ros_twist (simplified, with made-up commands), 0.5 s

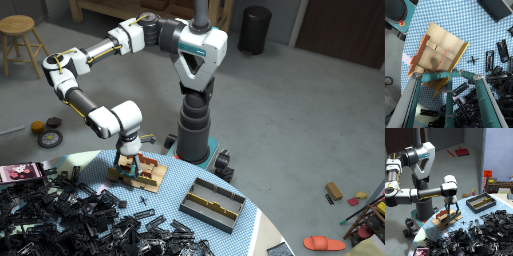R 535 -27 59, 0 0 -100, 99 13 0, 0, tips 0 -5 197, 4 4 198, -3 4 198. Base. Camera 1193 432 1118, -66 -24 -71, -41 91 7

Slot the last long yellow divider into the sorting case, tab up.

twist: {linear: {x: -0.005, y: 0.022, z: 0.104}, angular: {x: 0.00, y: 0.00, z: -0.23}}
gripper: {position: 0.078}
thumb: {thumb_x: 0.000, thumb_y: 0.000, thumb_z: 0.000}
index: {index_x: 0.000, index_y: 0.000, index_z: 0.000}
middle: {middle_x: 0.000, middle_y: 0.000, middle_z: 0.000}
cmd_vel: {linear: {x: 0.000, y: 0.000}, angular: {z: 0.000}}
